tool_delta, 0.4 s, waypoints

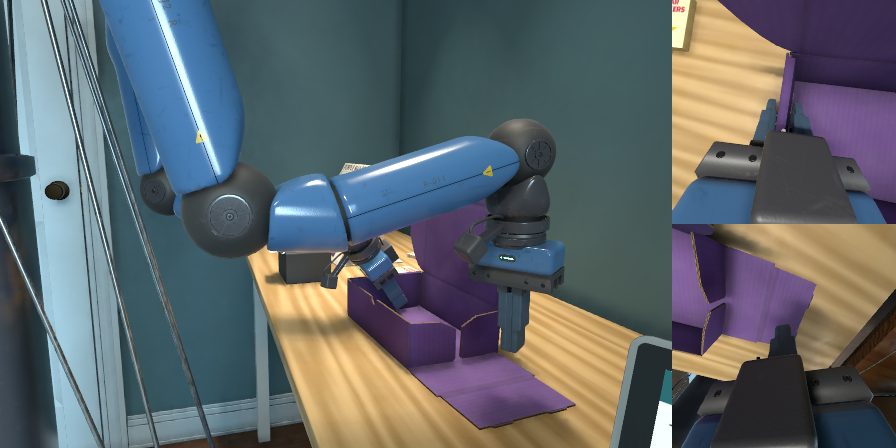R 215 226 524, 5 100 4, 75 -1 -67, 0. L 115 283 858, 49 80 35, 33 19 -92, 24. Base. Camera 309, 0 16 99, 100 0 0

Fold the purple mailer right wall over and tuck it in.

R473551520500493555500 L493501508502503500499 B500500500
